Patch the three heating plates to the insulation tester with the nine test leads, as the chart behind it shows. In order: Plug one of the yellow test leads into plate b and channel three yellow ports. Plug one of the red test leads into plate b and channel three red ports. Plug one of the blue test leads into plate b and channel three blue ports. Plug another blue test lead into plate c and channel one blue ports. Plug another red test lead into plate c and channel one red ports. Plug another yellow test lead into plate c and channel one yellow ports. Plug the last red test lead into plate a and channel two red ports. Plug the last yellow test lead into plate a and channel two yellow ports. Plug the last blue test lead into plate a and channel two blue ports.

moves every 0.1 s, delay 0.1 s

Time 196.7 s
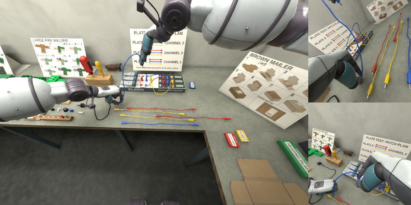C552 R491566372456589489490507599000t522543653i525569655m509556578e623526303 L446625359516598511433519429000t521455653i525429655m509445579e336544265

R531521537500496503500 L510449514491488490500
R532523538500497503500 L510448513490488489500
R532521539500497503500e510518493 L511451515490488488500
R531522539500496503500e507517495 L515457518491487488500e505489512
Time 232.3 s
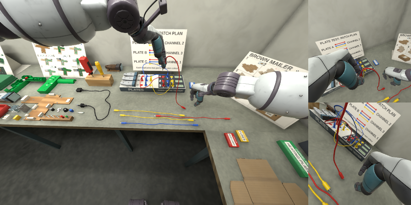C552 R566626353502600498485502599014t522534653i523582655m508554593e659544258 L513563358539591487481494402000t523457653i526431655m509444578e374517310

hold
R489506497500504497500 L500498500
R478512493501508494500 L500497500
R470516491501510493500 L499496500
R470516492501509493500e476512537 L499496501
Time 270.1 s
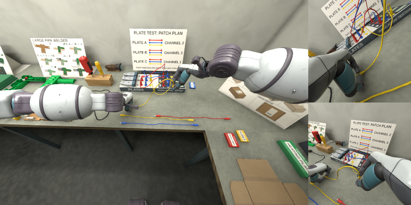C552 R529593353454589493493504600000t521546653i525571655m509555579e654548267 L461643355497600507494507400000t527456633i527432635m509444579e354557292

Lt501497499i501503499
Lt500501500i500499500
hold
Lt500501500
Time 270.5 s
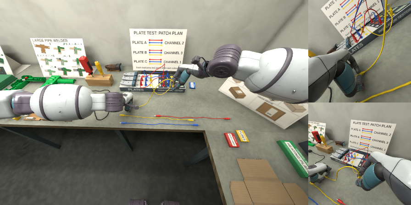C552 R529593353454589493493505600000t521546653i525571655m509555579e654548267 L461643355497600507494507400000t527458633i527431635m509444579e354557292

Lt500501500i500499500
Lt500503500i499497500
Lt499507500i498491500m500501504
Lm500502508
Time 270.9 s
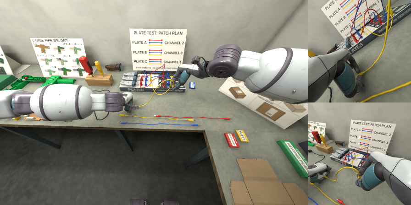C552 R529593353454589493493505600000t521546653i525571655m509555579e654548267 L461643355497600507494507400005t526461633i527426635m509444580e354557292

Lt498503500i499494500m500502509
L499498500t499499500m500500508
L491487500t499498500m500499506
L482474501
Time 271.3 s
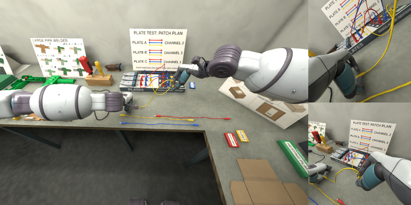C552 R529593353454588493493505600000t521546653i525571655m509555579e653548267 L459639355497600507494507400010t525463633i526420635m509446591e353556290

L478468501
L480472500m500500501e484482482
L488483500
hold
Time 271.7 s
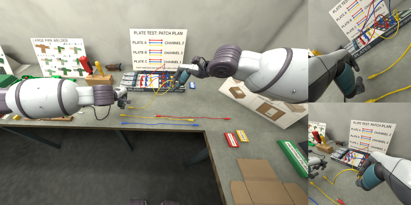C552 R529593353454589493493504600000t521546653i525571655m509555579e654548268 L453630355497600508494507400009t525463633i526420635m509445592e347550284

hold
hold
hold
hold
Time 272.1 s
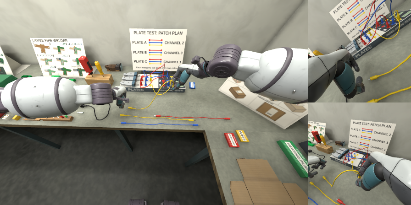C552 R529593353454589493493505600000t521546653i525571655m509555579e654548267 L453630355497600507494507400009t525463633i526420635m509445592e347550284

hold
Lt500503504i499496506
Lt500515515i497482516
Lt499533520i496464518
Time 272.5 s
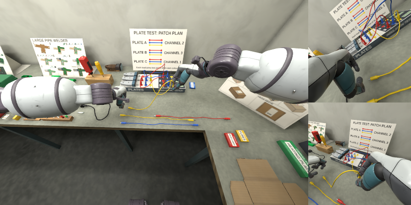C552 R529593353454589493493505600000t521546653i525571655m509555579e654548267 L453630355497600507494507400018t525468639i524413644m509445592e347550284

Lt499542514i497459509
Lt498533504i499475502
Lt498518498i500488498
Lt498507498
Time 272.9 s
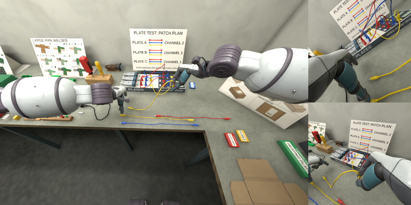C552 R529593353454589493493505600000t521546653i525571655m509555579e654548267 L453630355497600507494507400082t522511653i521373653m509445592e347550284

hold
hold
hold
hold
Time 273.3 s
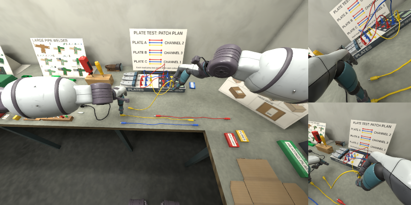C552 R529593353454589493493505600000t521546653i525571655m509555579e654548267 L453630355497600507494507400085t521514652i521372653m509445592e347550284

R497497500 L499500501500501500500t500498501i500503501
R494493501 L498499501499502500500t500494501i500506501
R490490502 L497499501499502500500t500491501i500509501
R489488503 L498498502499502500500t500489501i500510500
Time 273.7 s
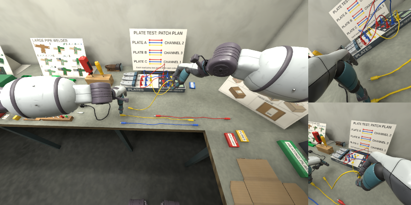C552 R526590353454589493493505600000t521546653i525571655m509555579e652547269 L452630355497600506492506401074t522507653i521381655m509445592e346549283

R487487503 L498499502499503500500t500489501i500510500
R487486504 L497498502499503500500i500510500
R486485504 L497498502498503499500i500510500
R485484504 L497498502498503499500t500499498i500510500
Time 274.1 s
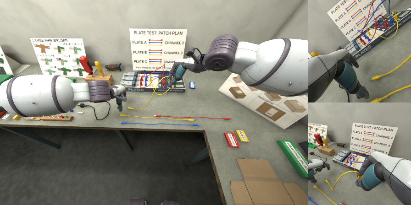C552 R521585355454588492493505600000t521546653i525571655m509555579e649546275 L451629356497600505488505401058t522497654i521392655m509445592e345548282

R486484503 L496498503498503499500t500495499i500510500
R485485503 L496498502499503500500t500492499i500510500
R486484503e489490514 L496498503499504500500t499490500i500511500
R485484503 L497498502498504500500t500490500i501511500
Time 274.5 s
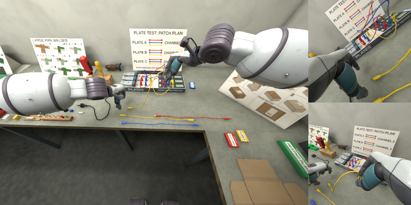C552 R516579356454588492493505600000t521546653i525571655m509555579e645543280 L450628357498600503483503401043t522489653i521406655m509445592e344547281

R486483504 L496498503498503499500t500489500i501511500
R486485504 L497498502499503499500t500489500i500505500
R486484504 L497498502499503500500t500489500i501505500
R485485503 L497498502499503500500t500490500
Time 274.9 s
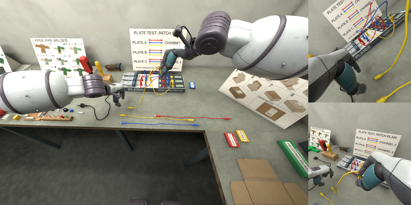C552 R509572358454588492493505600000t521546653i525571655m509555579e641540286 L448627358498600501479500402023t521474653i523416655m509445592e343546279

R486485503501500499500 L497498502499503500500t500499500i500501500
R487486503 L497499502499502500500t501496499i501507499m500500499
R487486503 L498499502499502500500t500499500i499500500m499500500
R489488503 L498499502499502499500t500496500i500499500
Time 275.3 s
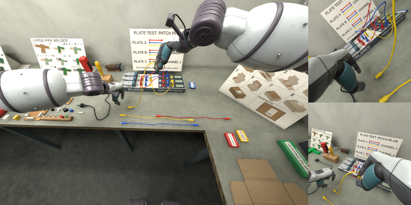C552 R505567359455589493493504600000t521546653i525571655m509555579e637538291 L447627359498600500476499403017t522471653i523420654m509445592e343545279

R490489503e492492508 L498499501499502499500t500496501m500500501
R492490502e494493506 L498498501499502500500t500495499i501505499m500501500
R493491501e495494505 Lt501488497i502513497m500500496
R494494501e494495505 L499499501499501500500t499500500i499498501m500500501
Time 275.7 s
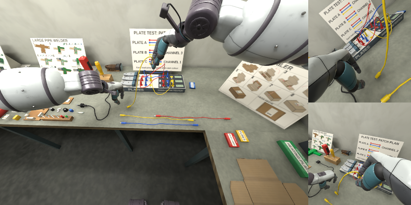C552 R501563360455589493493504600000t521546653i525571655m509555579e634535294 L447626359498600499473498404008t522464652i524424653m508446591e342544278

Lt499503501m500500502
hold
R500500500 Li500498500
hold
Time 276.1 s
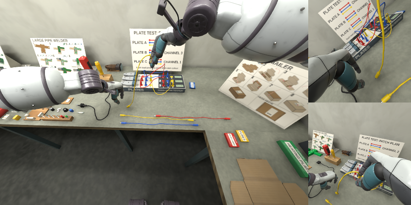C552 R500562360455589493493504600000t521546653i525571655m509555579e633534295 L447627359498600498473498404014t521466653i523418655m508446593e342544278

hold
hold
hold
hold
L511505494502500502500
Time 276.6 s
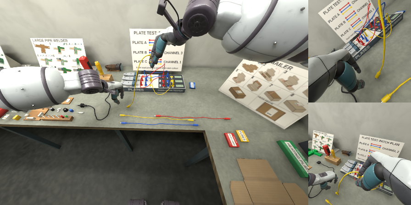C552 R500562360455589493493504600000t521546653i525571655m509555579e633534295 L447627359498600498473498404014t521466653i523418655m508446593e342544278

L521511487504500505500e511506517
L529516483505500506500
L529515485504499506500
L524514488
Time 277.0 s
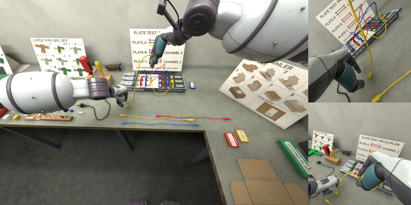C552 R500562360455589493493504600000t521546653i525571655m509555579e633534295 L456632354492600503473501404014t521466653i523418655m508446593e348548285

L518511493501500502500
L509507497
hold
hold
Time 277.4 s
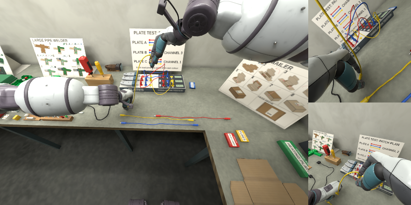C552 R500562360455589493493504600000t521546653i525571655m509555579e633534295 L460635352490599504473502404014t521466653i523418655m508446593e351551289

hold
hold
L500501500t500498500i500501500
Lt500495500i500505500
L500501500t500495500
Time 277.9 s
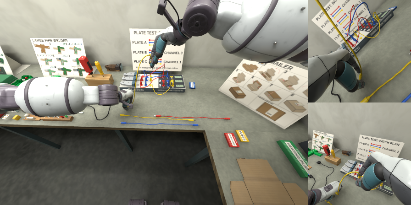C552 R500562360455589493493504600000t521546653i525571655m509555579e633534295 L460635352490599504473502404010t521463653i523421655m508446593e351551289

Lt500496500i500505500
Lt500496500i501505500
Lt500496500i501505500
Lt500496500i501505500
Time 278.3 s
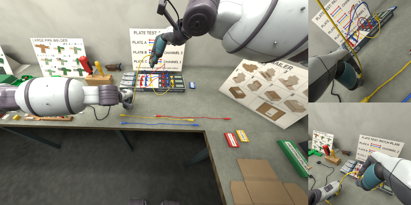C552 R500562360455589493493504600000t521546653i525571655m509555579e633534295 L460635352490599504473502404003t521459653i524426655m508446593e351551289

Lt500496500i500505500
Lt500501500i500502500
Lt501495498i501506498m500500498
Lt501488496i502511495m500501496
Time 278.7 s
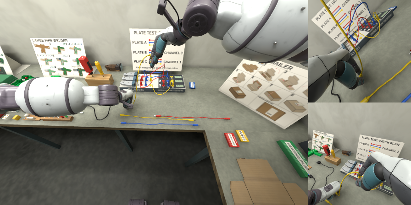C552 R500562360455589493493504600000t521546653i525571655m509555579e633534295 L460635352490599504473502404000t521458653i524430655m508446592e351551289

Lt502483494i503515494
Lm500500496
Lt502485495i502514495m500500496
Lt502486496m500500496
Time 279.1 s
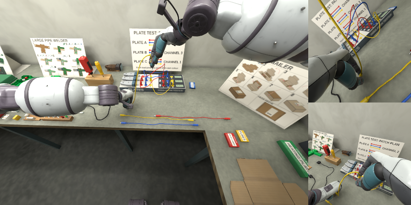C552 R500562360455589493493504600000t521546653i525571655m509555579e633534295 L460635352490599504473502404000t521456652i525430654m508446587e351551289

Lm500500496
hold
Lm500500496
hold
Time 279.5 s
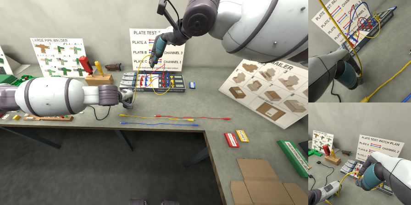C552 R500562360455589493493504600000t521546653i525571655m509555579e633534295 L460635352490599504473502404000t521456652i524430654m508446583e351551289

Lm500500497
R504503505500500501500 L501494502500500498500m500499498
R512509517499499502500 L503478505499499494500e496488496
R521517531499497502500 L505461510498498490500m500498498e492482492
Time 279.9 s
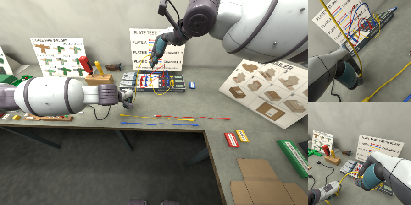C552 R502563363454588493492504600000t521546653i525571655m509555579e634536294 L461632353493600504474502403000t521456652i524430654m509445580e350549289

R527522541500496503500 L507449513497497487500e492479491
R530525545500496503500 L507445515496497485500e491481489
R532525547500496503500 L508443516496497484500e493480491
R531524547500496504500 L511446520496497484500
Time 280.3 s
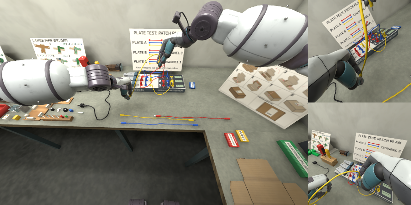C552 R514572380451587489486505599000t521546653i525571655m509555579e636542291 L465610358512599499478502402000t521456652i524430654m509444578e347541285

R531525546500496504500 L517454527496496483500
R531526547500496504500 L524466536496496482500
R532525548501496503500e492516506 L529481544496496483500e517502523
R531526548501496503500e489516508 L532493547496497484500e523506529
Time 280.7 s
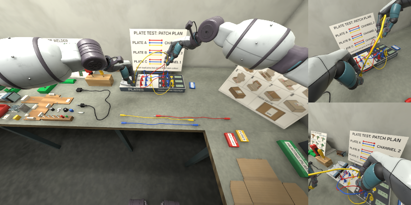C552 R527582398448584485479504598000t521546653i525571655m509555579e634550293 L475595371535593494483500401000t521456652i524430654m509444578e350539290

R531524547501496503500e484516511 L534499548497497484500e525510532
R529526546500496503500e480519514 L534503548497496485500t504485495e527514530
R527527544500496503500e476519516 L532508546498496486500e528516529
R520528539501497502500e474518516 L528514541498497489500e526517525
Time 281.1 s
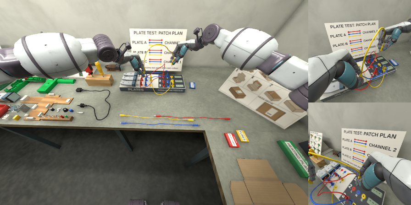C552 R539592416445582482473503596000t521546653i525571655m509555579e626557298 L490595389553584490487496401000t521456652i524430654m509444578e362543302

R510529529e478515513 L518521530500498493500e520517517
R501524517 L509522517e513514510
R497514506 L502516506
Lt502486496
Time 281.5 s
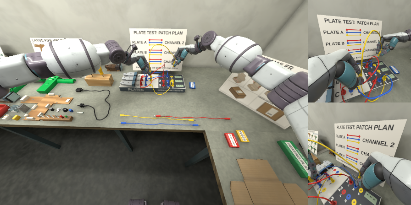C552 R542602424445581481471503596000t521546653i525571655m509555579e619562302 L495602397558581490488496401000t521456652i524430654m509444578e368548307

R499498499
hold
hold
hold
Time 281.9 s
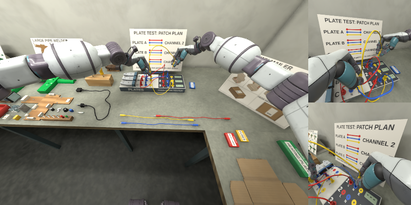C552 R541602424445582482472502596000t521546653i525571655m509555579e619562303 L495602398558581491489497401000t521456653i524430654m509444578e368549307

hold
hold
hold
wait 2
R499511500500500499500 L500512500
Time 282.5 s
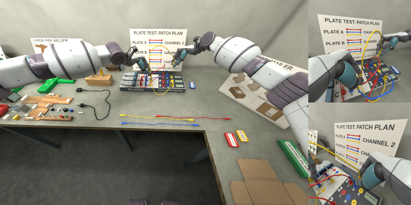C552 R541602424445582482472502596000t521546653i525571655m509555579e620561303 L495602398558581491489497401000t521456653i524430654m509444578e368549307

R499523499500500497500 L501523500
R498533499500500496500 L501534501
R499532500500500497500 L501533502e504513501
R499528499500500498500 L500530500
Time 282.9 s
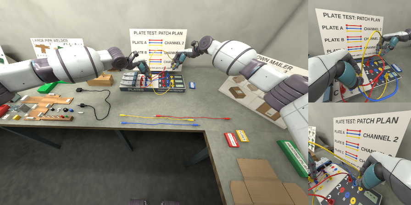C552 R541611424448584482472503596000t521546653i525571655m509555579e618565303 L495612398558581491489497401000t521456653i524430654m509444578e369554307

R501521499 L500522500500500500500
R501512499 L500513499
R500505500
hold
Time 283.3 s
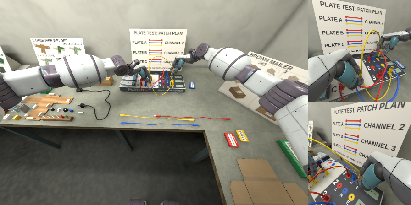C552 R541619424449584482472504596000t521546653i525571655m509555579e617568302 L496619398558581491489497401000t521456653i524430654m509444578e370557307

hold
hold
hold
R501504500 L500505500
R501508500 L499509500
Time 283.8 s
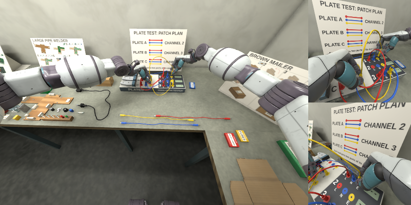C552 R541619424449584482472504596000t521546653i525571655m509555579e617568302 L495620398558581491489497401000t521456653i524430654m509444578e370557307

R501510500 L499511500
R500508500e500501500 L500509500
R500505500e500499500 L500506500
L500504500
